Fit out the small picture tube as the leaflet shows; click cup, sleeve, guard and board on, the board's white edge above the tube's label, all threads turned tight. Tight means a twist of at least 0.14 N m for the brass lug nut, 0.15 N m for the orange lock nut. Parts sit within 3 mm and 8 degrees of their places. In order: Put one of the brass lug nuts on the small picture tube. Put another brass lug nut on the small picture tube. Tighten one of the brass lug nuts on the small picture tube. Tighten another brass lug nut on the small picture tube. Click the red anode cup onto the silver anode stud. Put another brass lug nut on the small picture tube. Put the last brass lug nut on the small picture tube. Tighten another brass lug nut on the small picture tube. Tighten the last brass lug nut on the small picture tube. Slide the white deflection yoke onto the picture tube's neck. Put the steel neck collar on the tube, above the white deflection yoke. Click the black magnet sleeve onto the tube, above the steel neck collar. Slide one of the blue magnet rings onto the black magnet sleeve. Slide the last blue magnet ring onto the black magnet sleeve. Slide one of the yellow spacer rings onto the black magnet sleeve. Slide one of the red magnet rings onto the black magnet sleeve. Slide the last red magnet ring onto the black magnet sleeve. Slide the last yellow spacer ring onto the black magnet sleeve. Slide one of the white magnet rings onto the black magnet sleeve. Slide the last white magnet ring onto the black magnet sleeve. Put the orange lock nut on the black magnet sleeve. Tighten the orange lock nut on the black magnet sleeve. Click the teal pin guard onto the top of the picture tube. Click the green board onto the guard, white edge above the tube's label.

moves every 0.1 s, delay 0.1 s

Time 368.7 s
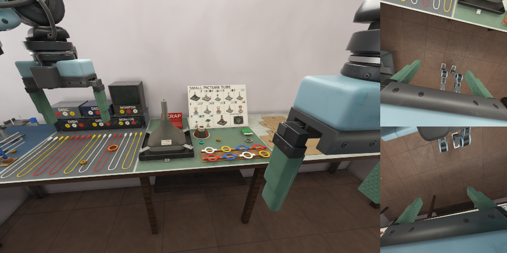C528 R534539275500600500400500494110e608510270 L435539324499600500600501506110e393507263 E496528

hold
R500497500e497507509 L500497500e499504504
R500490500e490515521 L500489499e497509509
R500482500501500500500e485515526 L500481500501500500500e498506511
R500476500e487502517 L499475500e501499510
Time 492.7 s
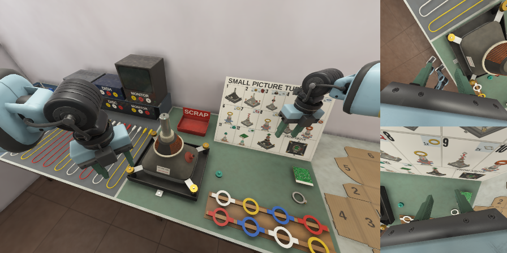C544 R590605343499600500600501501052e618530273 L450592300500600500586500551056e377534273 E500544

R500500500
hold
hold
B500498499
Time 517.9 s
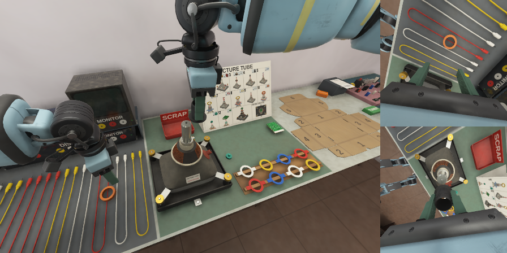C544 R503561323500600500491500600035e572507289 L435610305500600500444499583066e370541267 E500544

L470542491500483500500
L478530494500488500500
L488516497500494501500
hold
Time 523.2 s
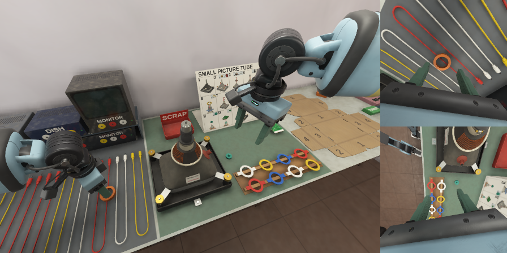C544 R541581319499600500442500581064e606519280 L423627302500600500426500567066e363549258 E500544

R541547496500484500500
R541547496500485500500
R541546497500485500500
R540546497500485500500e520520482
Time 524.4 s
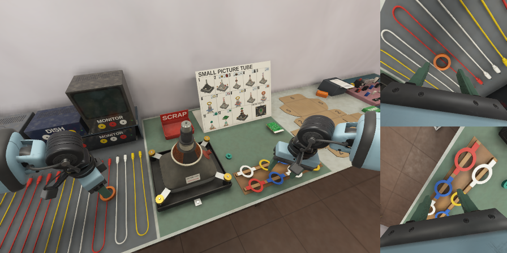C544 R581626315499600500409499541064e630543261 L423627302499600500426500567066e364549258 E500544

hold
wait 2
R499512500500500499500
R498523499
R499524498
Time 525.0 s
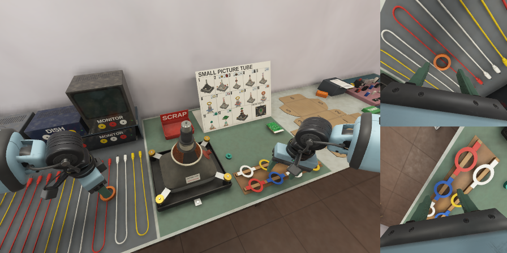C544 R581629315500600500409500541064e629544262 L423627302499600500426500567066e364549258 E500544

R500518499e497504504
R500510500
hold
R500500500
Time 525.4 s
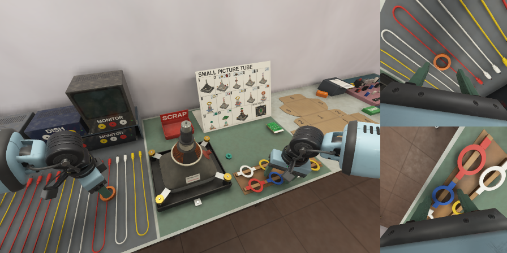C544 R581636315500600500409500541064e628546264 L423627302499600500426500567066e363549258 E500544

R500500500500500500475
hold
hold
hold
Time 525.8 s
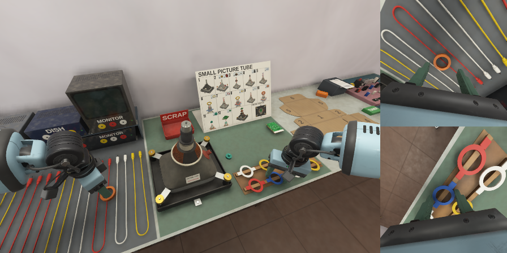C544 R581636315500600500409500541051e628546264 L423627302499600500426500567066e363549258 E500544

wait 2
R499482500500499500500
R497464500500497500500
R485455501500495500500
R472454501500493500500
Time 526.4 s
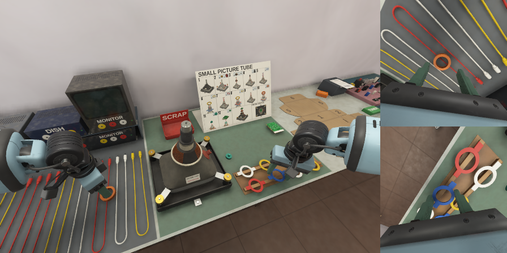C544 R580628315500600500408500539050e629544262 L423627302499600500426500567066e363549258 E500544

R466452502500492500500e488478514
R465452502499492500500e484476517 Le500497501
R464452502499492500500e482477518
R464453503500492500500
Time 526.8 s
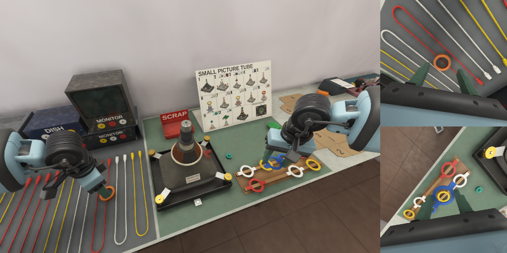C544 R567607315501600500404500528050e625534267 L423626301499600500426500567066e363549258 E500544

R465455502500492500500
R465453502500492500500
R464452502500492500500e475474514
R464453502500492500500
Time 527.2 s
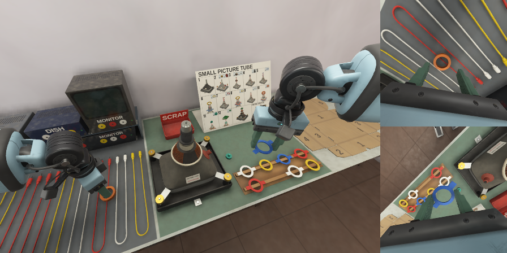C544 R551586317501600501401501517050e616525274 L423627302499600500426500567066e364548258 E500544

R464453502500492500500
R464454502500492500500
R463456503500492500500e467477510
R459461503500492500500e462478510
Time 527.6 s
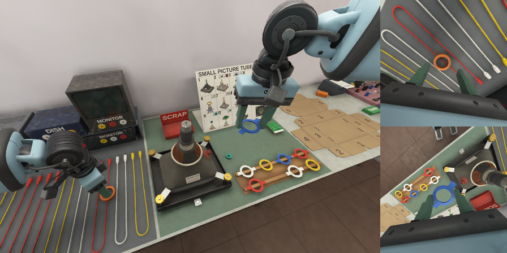C544 R535565318501600501400501504050e603514280 L423627302499600500426500567066e364548258 E500544

R452477503500491501500e458486513
R446496504500491500500e453495516
R445513504500491500500e452504517
R449523503500492501500e457510515
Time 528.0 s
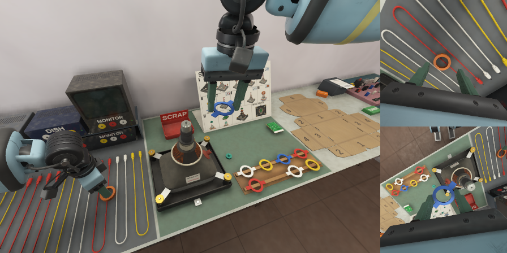C544 R514555319501600500400501491050e584508286 L423627302499600500426499567066e364548258 E500544

R461523502500494501500e467511511
R473519502500496501500e477509507
R487511501
hold
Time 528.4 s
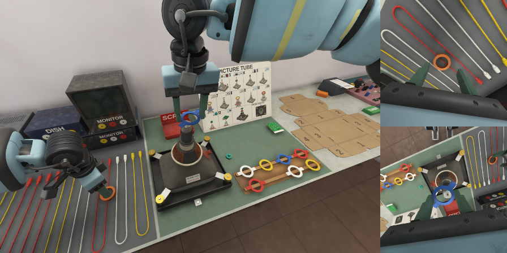C544 R497564320500600500402500482050e568512291 L423627302499600500426500567066e364548258 E500544

R500500500501500500500
hold
R500500500
hold
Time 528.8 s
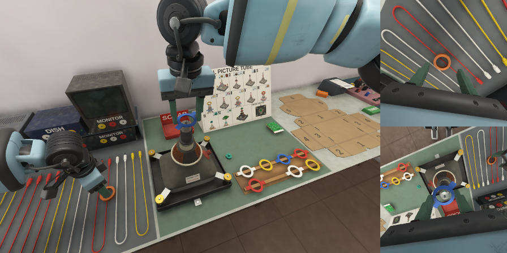C544 R495565320500600501402500481050e567512291 L423627302499600500426500567066e364548258 E500544

hold
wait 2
R499508507
R498517512499499500500
R499523509
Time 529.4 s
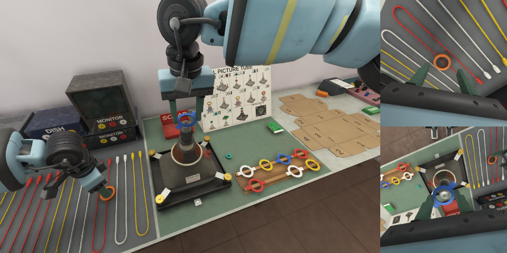C544 R495566321500600501402500481050e567513292 L423627302499600500426500567066e364548258 E500544

R499524503
R500521500
R500517499
R500520499
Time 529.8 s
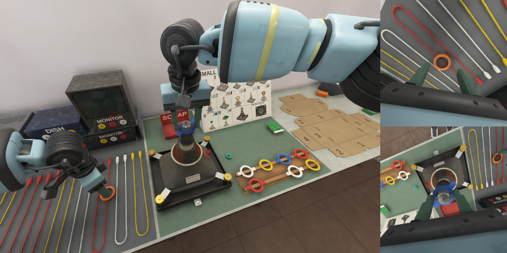C544 R495576324500600500402500480050e566519294 L423627302499600500426500567066e364548258 E500544

R500525500
R500520500
R500513500
hold
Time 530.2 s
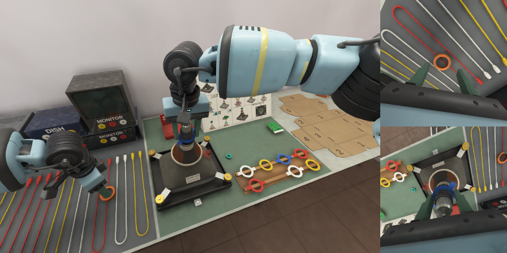C544 R495585323500600500402500480050e567523295 L423627302499600500426500567066e364548258 E500544

R500502500
hold
hold
R500500500500500500513
R500499500
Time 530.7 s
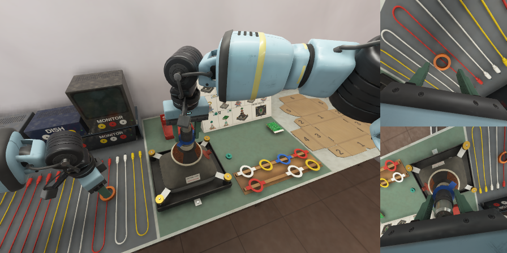C544 R495587323500600500402500480050e567524295 L423627302499600500426500567066e364548258 E500544

hold
hold
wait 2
R500483500e500489497
R501465500e499481495
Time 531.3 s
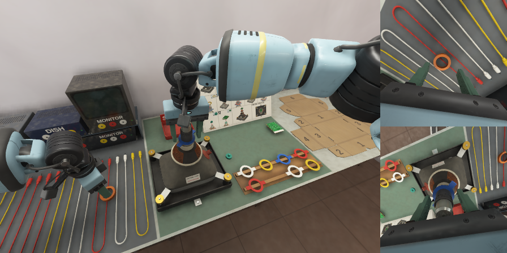C544 R495586323500600500402500480063e567524295 L423627302499600500426500567066e364548258 E500544

R500455500500501500500e499478493
R503456500500504500500e499479493
R516454502500513500500e510476490
R532456504500523500500
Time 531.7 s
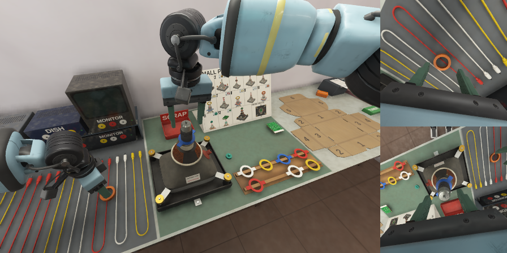C544 R495569324500600500401500483063e567515292 L423627302499600500426500567066e364548258 E500544

R544460506500527500500
R551466506500528500500
R556478507499531499500
R559492508499533499500e540493483
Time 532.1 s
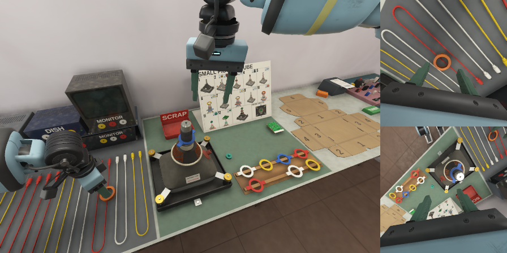C544 R513551326500600500402500521063e580506287 L423626302499600500426500567066e363548258 E500544

R556512507500533500500
R551530507500532500500
R546543506499529499500
R542546506500527499500
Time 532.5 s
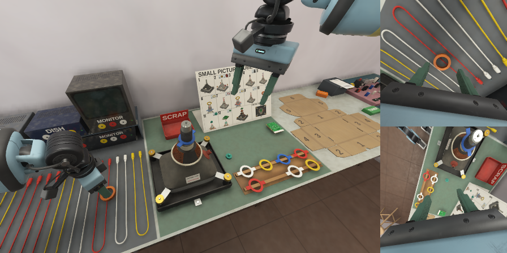C544 R537555329500600500424500565063e597508280 L423627302499600500426500567066e364548258 E500544

R541548505500527500500e529520490
R541548505500527500500e526518489
R540548505500527500500
R540548506500527500500
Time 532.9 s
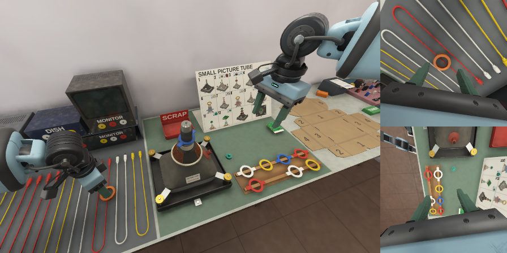C544 R556576331500600499457500590063e610517276 L423627302499600500426500567066e364548258 E500544

R541549506500527499500
R541548505500527499500
R541548505500527500500e514518491
R541548506501527500500
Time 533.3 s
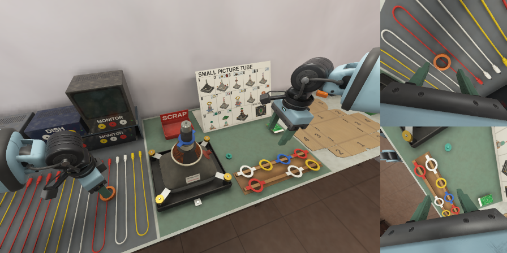C544 R574597333500600499497501600063e619527272 L423627302499600500426500567066e364548258 E500544

R540547505500526500500
R538544505500525500500
R532537504500521499500
R524528503500515499500
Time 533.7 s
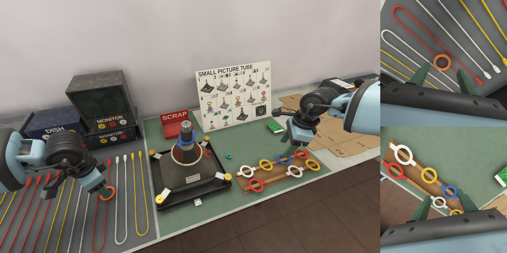C544 R592618336499600499537501593063e622536270 L423627302499600500426500567066e364548258 E500544

R513515502501508500500
R504504501501503500500
hold
hold
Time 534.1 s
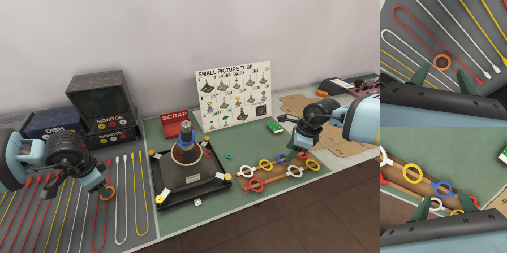C544 R598626337500600500550500586063e623540270 L423627302499600500426500567066e364548258 E500544

hold
hold
hold
R499512499
R500523499
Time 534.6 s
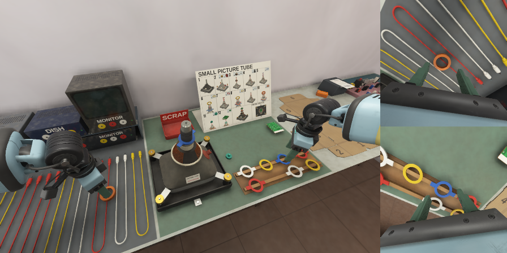C544 R598626337500600500550500587063e623540270 L423627302499600500426500567066e364548258 E500544

R501525499
R500518500
R499510499
hold
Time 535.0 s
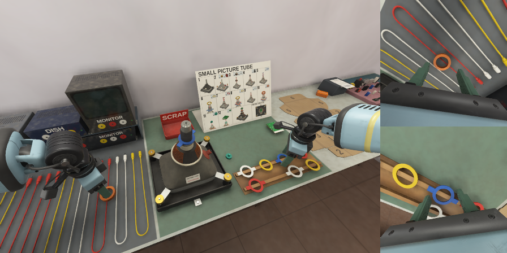C544 R598635336500600500550500587063e622544271 L423627302499600500426500567066e364548258 E500544

hold
R500500500500500500475
hold
hold
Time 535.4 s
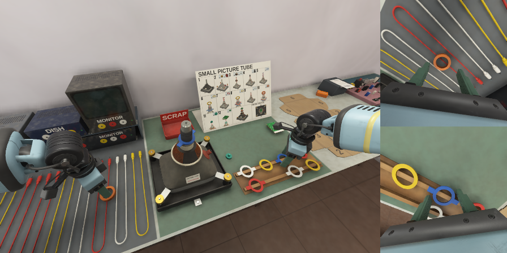C544 R598635336500600500550500587054e622544272 L423627302499600500426500567066e364548258 E500544

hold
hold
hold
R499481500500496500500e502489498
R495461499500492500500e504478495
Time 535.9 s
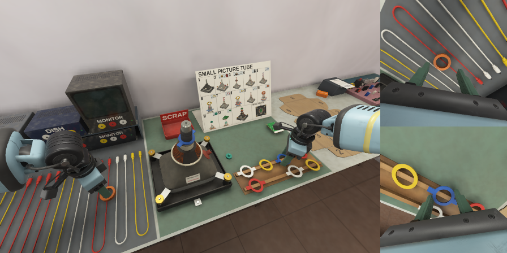C544 R598635336500600500549500587050e622544272 L423627302499600500426500567066e364548258 E500544

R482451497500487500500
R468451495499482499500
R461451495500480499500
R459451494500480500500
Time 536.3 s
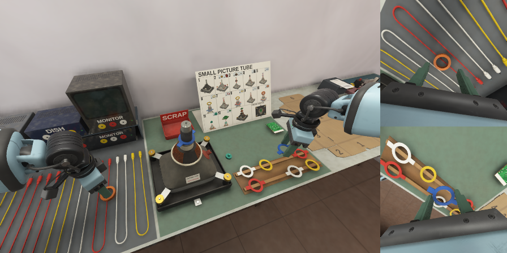C544 R588614335501600500529500596051e622535270 L423627302499600500426500567066e364548258 E500544

R459451494499480501500
R460451494499480500500e487476506
R460452494500480500500e484474507
R460451494500480500500
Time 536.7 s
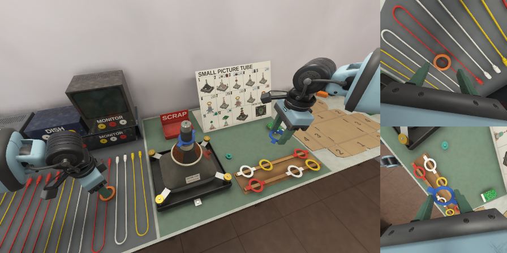C544 R570592332501600500499500600050e618525272 L423627302499600500426500567066e364548258 E500544

R460451494500480500500
R460452494499480501500
R460451494499480501500
R460451494500480500500e473476508
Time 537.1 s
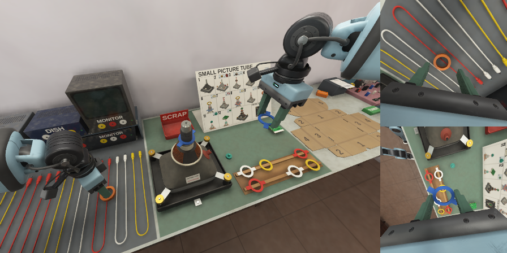C544 R553570329500600500469500595050e610515275 L423627302499600500426500567066e364548258 E500544

R460452494500480500500e470475507
R458455494500480500500e467479508
R452466493500477500500e463484510
R446478492500475500500e460489512
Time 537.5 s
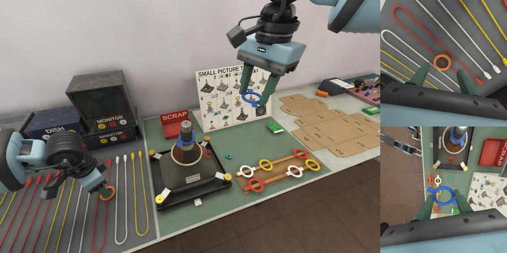C544 R534550327500600500441500580050e597505279 L423627302499600500426500567066e364548258 E500544

R443500491500476500500e460498515
R444519492500477501500e462506516
R447531493500479501500
R451535493500481501500
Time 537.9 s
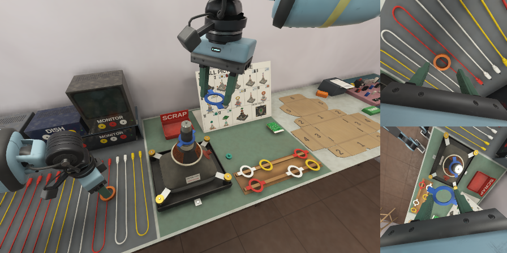C544 R510552323500600500416500554050e579504285 L423627302499600500426500567066e364548258 E500544

R460531494500484500500
R472523495500488500500
R485513497500494501500
R496504499500498501500
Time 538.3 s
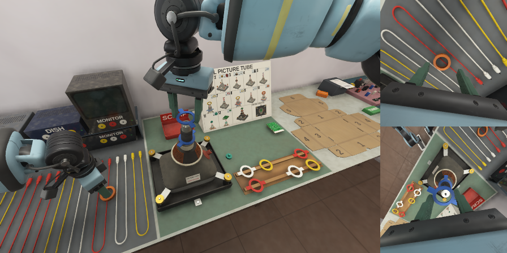C544 R494564320501600500406501534050e566510291 L423627302499600500426500567066e364548258 E500544

hold
hold
hold
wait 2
R502510505
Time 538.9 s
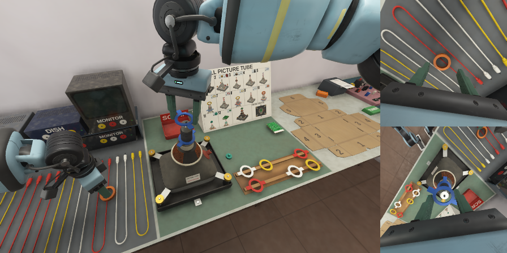C544 R494565320500600500406500534050e566511291 L423627302499600500426500567066e364548258 E500544

R503519510500499500500
R503524508
R501523503e500507503
R500520500
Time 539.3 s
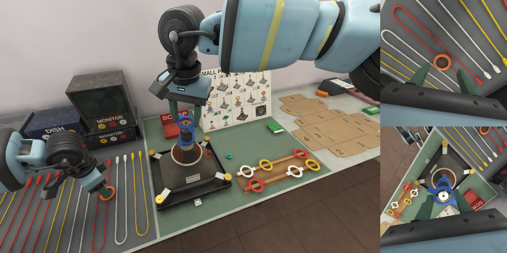C544 R495571323500600500406500533050e566515292 L423627302499600500426500567066e364548258 E500544

R499516499
R500519499
R500522500
R500519500
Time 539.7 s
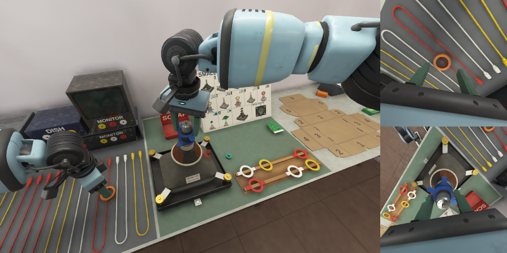C544 R495580323500600500406500533050e566518294 L423627302499600500426500567066e364548258 E500544

R500513500
hold
R500501500
hold
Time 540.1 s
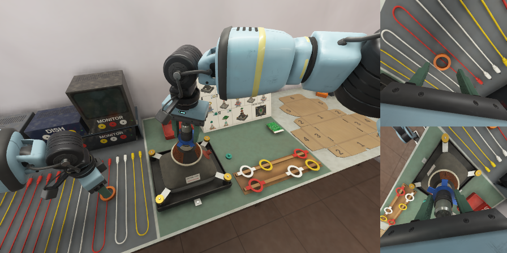C544 R495586323500600500406500533050e566521295 L423627302499600500426500567066e364548258 E500544

hold
R500501500500500500513
R500500501
hold
hold
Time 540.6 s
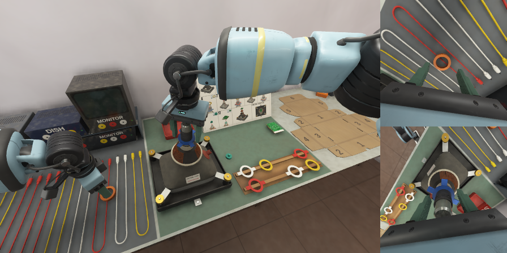C544 R495586323500600500406500533063e566521295 L423627302499600500426500567066e364548258 E500544

hold
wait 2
R500482500
R500464500
R500455500
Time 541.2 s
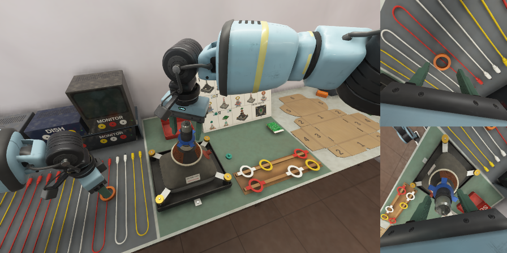C544 R495580324500600500406500533063e566520294 L423627302499600500426500567066e364548258 E500544

R504456500
R520458501e516478489
R540464503500501500500
R554474504500502500500
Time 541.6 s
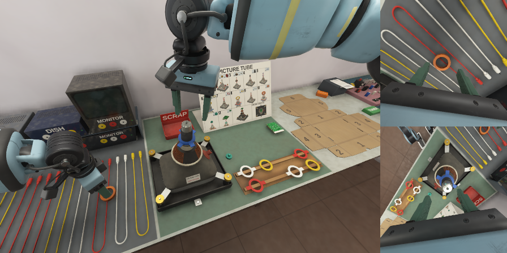C544 R501562324500600500406500533063e569511291 L423627302500600500426500567066e364548258 E500544

R558487504
R556509505500501499500
R550531504500502499500e543515490
R544545503e537520492
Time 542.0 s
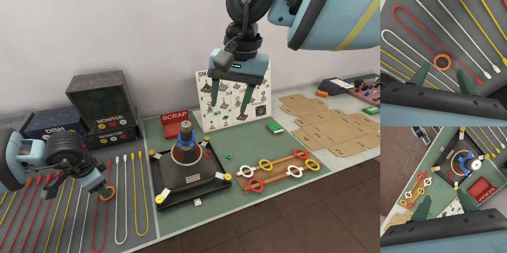C544 R525560326500600501406500535063e589510286 L423627302499600500426500567066e364548258 E500544

R540549503500501500500e533522492
R539550503500502500500
R539551503
R539551503500501500500
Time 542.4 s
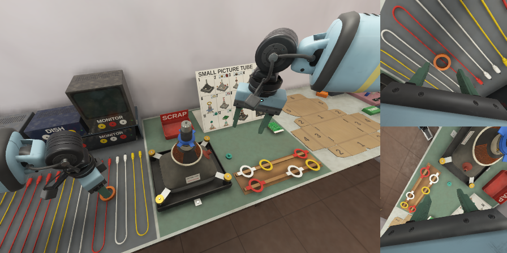C544 R543582327500600500407500538063e604520282 L423627302499600500426500567066e364548258 E500544

R539551503500501500500
R538550503500501500500e520522489
R538550503500502500500
R538549503
